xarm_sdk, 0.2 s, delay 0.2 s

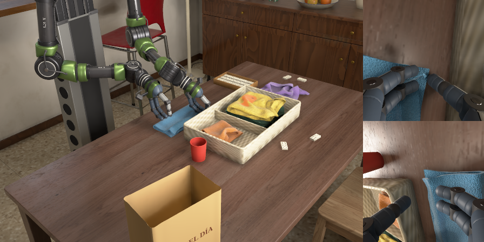R 467 -71 84, 57 -7 -82, -80 18 -57, 34, tips 0 -26 145, 12 25 146, -12 25 147. L 528 126 28, 28 32 -91, 96 -8 27, 11, tips 0 14 146, 12 -15 147, -12 -13 146. Base. Camera 1334 -1144 864, -51 69 -51, 82 57 -4
right.set_servo_cartesian([467.3, -71.2, 83.8, -145.1, 2.4, -100.7])
right.set_gripper_position(229)
right.move_thumb(0.0, -26.2, 145.3)
right.move_index(11.5, 25.2, 146.3)
right.move_middle(-11.5, 24.8, 146.8)
left.set_servo_cartesian([528.5, 126.5, 28.3, 163.2, -19.0, 90.8])
left.set_gripper_position(75)
left.move_thumb(0.0, 14.3, 145.6)
left.move_index(11.5, -15.0, 146.5)
left.move_middle(-11.5, -13.0, 145.7)
base.move(0.0, 0.0, 0.0)

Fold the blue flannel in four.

right.set_servo_cartesian([467.1, -71.1, 83.9, -145.1, 2.5, -100.7])
right.move_thumb(0.0, -26.5, 145.4)
right.move_index(11.5, 25.6, 146.8)
right.move_middle(-11.5, 24.7, 146.9)
left.set_servo_cartesian([528.4, 126.3, 27.8, 163.2, -19.0, 90.8])
left.set_gripper_position(159)
left.move_thumb(0.0, 14.1, 145.6)
left.move_index(11.5, -40.0, 147.2)
left.move_middle(-11.5, -13.5, 146.2)
